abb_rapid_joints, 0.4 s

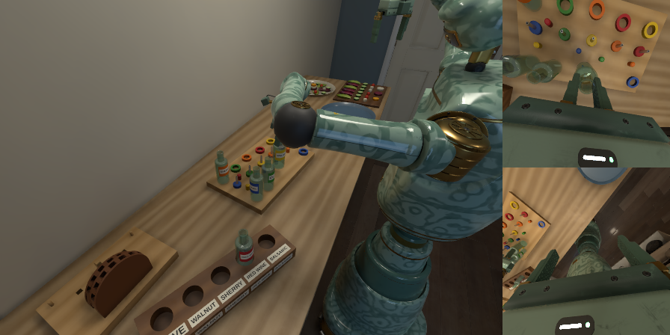R joints 164 57 -115 107 -106 149 -156, 310 -302 461, 0 0 -100, -56 -83 0, 110. L joints 106 34 -100 104 -121 93 40, 500 128 177, 22 -3 -98, -6 -100 1, 25. Torso joints 382. Base. Camera 131 814 653, 47 -64 -61, -82 -58 -2
T_ROB_R: MoveAbsJ [164.2,57.0,-114.8,106.6,-105.9,148.8,-155.9], vmax, fine, tool0;
T_ROB_R: g_MoveTo 110.0;
T_ROB_L: MoveAbsJ [105.8,33.5,-100.4,103.6,-121.4,93.1,39.8], vmax, fine, tool0;
T_ROB_L: g_MoveTo 24.5;
Set_torso [382.0];
Set_base [0.0,0.0,0.0];

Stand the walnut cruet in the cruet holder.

T_ROB_R: MoveAbsJ [164.1,57.0,-114.7,106.6,-105.9,148.8,-155.8], vmax, fine, tool0;
T_ROB_L: MoveAbsJ [116.0,39.0,-97.0,103.1,-114.0,101.6,31.0], vmax, fine, tool0;
T_ROB_L: g_MoveTo 14.1;
Set_base [-0.1,0.1,0.0];
